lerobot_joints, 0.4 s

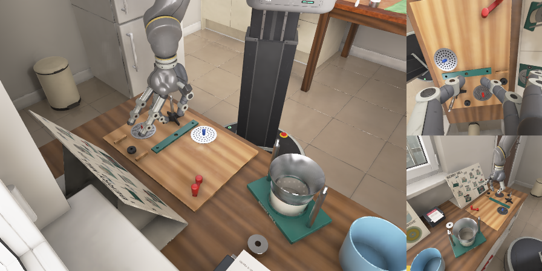R joints 18 52 -17 103 19 34 -21, 514 -278 894, 0 0 -100, 76 -65 0, 33, tips 0 -33 176, 30 119 162, 0 24 178, -30 124 157. Torso joints 903. Base. Camera 1193 -23 1461, -72 -16 -68, -22 98 -1
{"j1.pos": 18.2, "j2.pos": 51.8, "j3.pos": -16.6, "j4.pos": 103.3, "j5.pos": 19.1, "j6.pos": 33.8, "j7.pos": -21.5, "grip.pos": 22, "thumb_x.pos": 0.0, "thumb_y.pos": -32.5, "thumb_z.pos": 176.1, "index_x.pos": 30.3, "index_y.pos": 119.4, "index_z.pos": 161.6, "middle_x.pos": 0.0, "middle_y.pos": 23.8, "middle_z.pos": 178.4, "ring_x.pos": -30.3, "ring_y.pos": 124.2, "ring_z.pos": 156.8, "t1.pos": 903.3, "forward.pos": 0.0, "left.pos": 0.0, "turn_left.pos": 0.0}

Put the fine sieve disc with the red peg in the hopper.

{"j1.pos": 29.0, "j2.pos": 57.4, "j3.pos": -14.7, "j4.pos": 97.4, "j5.pos": 18.1, "j6.pos": 33.3, "j7.pos": -28.8, "grip.pos": 15, "thumb_x.pos": 0.0, "thumb_y.pos": -25.2, "thumb_z.pos": 174.3, "index_x.pos": 30.3, "index_y.pos": 123.9, "index_z.pos": 157.2, "middle_x.pos": 0.0, "middle_y.pos": 16.4, "middle_z.pos": 175.7, "ring_x.pos": -30.3, "ring_y.pos": 121.8, "ring_z.pos": 159.3, "t1.pos": 903.3, "forward.pos": -0.1, "left.pos": 0.0, "turn_left.pos": 0.0}
